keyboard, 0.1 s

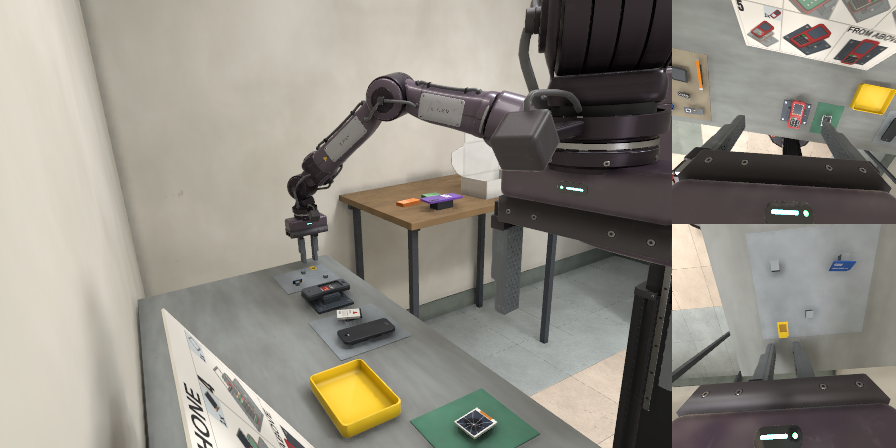R -108 438 1133, 0 100 0, -90 0 -44, 24. L 164 172 272, 0 100 0, -52 0 85, 110. Base. Camera 466, -2 29 96, 100 7 0

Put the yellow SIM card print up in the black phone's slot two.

R> r1 e1 z10
